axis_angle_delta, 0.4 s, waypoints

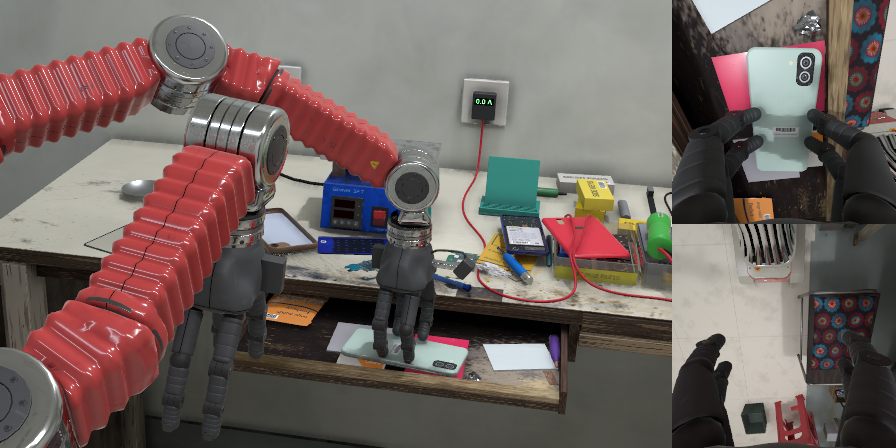R 477 89 208, -9 0 -100, 0 100 0, 126, tips 18 -74 147, 18 74 147, -18 74 147, -18 -74 147. L 598 554 26, 0 0 -100, -16 -99 0, 50, tips 18 33 147, 18 -33 147, -18 -33 146, -18 33 147. Camera 746 -741 712, -17 91 -37, 98 20 3

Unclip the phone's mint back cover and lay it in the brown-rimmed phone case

right position: 0.0 0.0 0.0
left position: 0.2 0.6 -0.5; rotation: 0.01 0.01 1.00 2.4; gripper: 5.0; thumb: 0.0 0.1 0.0; index: 0.0 0.0 -0.1; middle: 0.0 -0.1 0.0; ring: 0.0 0.0 -0.1
